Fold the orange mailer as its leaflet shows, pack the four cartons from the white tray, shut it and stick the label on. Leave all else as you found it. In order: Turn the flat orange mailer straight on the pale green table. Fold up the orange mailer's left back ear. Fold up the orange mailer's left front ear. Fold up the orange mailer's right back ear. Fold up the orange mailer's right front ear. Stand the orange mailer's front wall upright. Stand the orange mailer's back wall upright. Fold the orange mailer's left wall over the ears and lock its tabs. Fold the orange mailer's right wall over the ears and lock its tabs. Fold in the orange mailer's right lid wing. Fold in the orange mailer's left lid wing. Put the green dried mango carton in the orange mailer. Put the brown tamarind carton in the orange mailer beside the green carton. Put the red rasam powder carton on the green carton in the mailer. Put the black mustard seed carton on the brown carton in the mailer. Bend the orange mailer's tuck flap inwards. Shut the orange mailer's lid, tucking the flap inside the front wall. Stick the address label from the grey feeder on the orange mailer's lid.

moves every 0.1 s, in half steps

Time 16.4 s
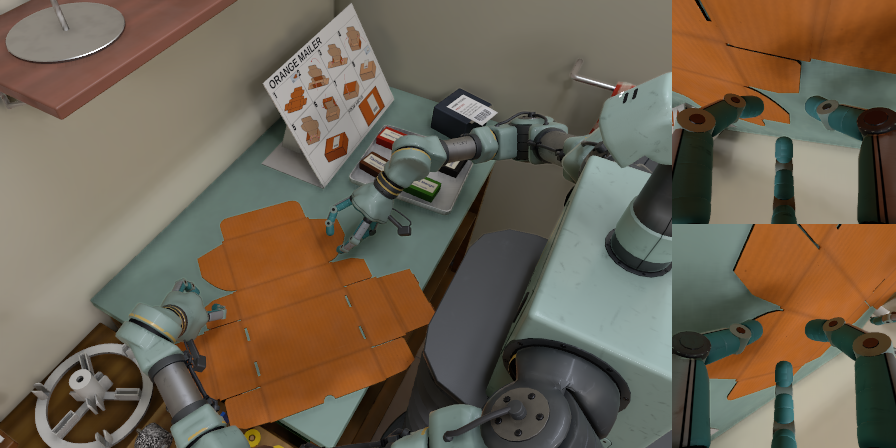C550 R507723425442577473430436468044t500470646i526515647m474515647e609681461 L437724383506576565442555440043t500530646i525486646m475486646e478681291

R495532503 L512532493
R481516507 L518516484500500500500
R468506513500498500500 L525506475499500498500
R462500518500496500500 L527502472500500496500
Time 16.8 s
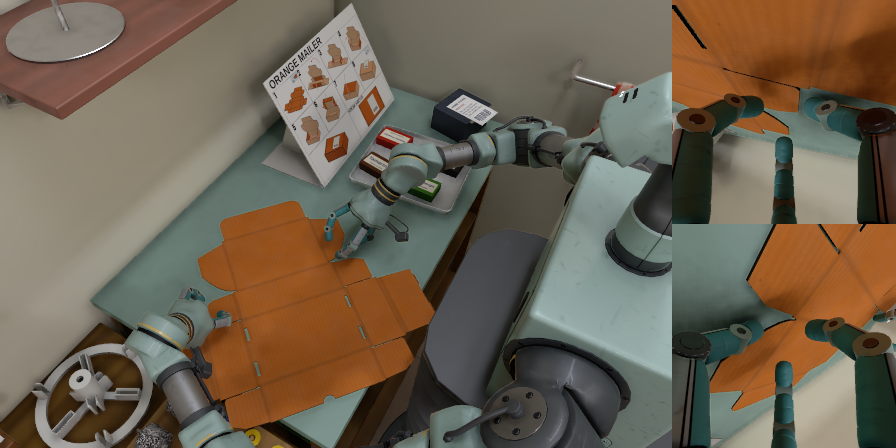C550 R506727426442577473431436468043t500471646i526515647m474515647e608683459 L439728382506576565442555440041t500528646i525486646m475486646e480684289

R460500519500494500500 L523500469499500494500t500502501
R465498519500494500500t500499501 L517500471500500493500t500503501
R476498515
R486498508t500498501
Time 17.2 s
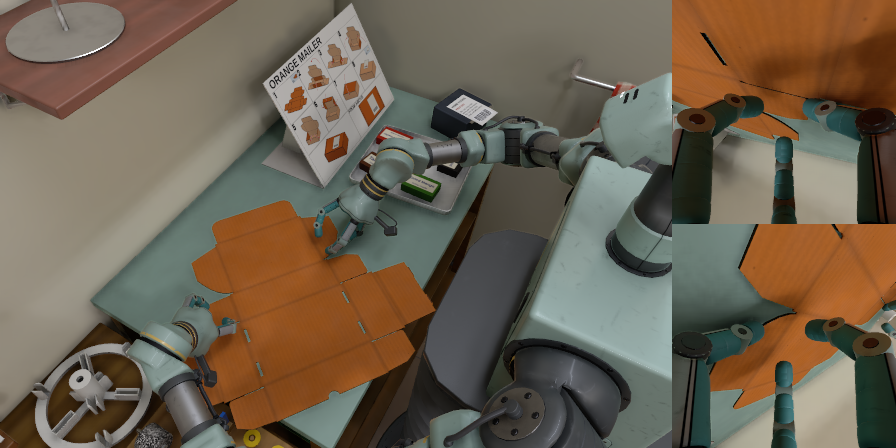C550 R500728429443577471431436466043t500472646i526515647m474515647e603683459 L441728378508576565443557440041t500527646i525486646m475486646e481685285

L505500492t500504502
Lt500505502
Rt500497501
Lt500506501
R497498499 L504502495499500498500t500506501
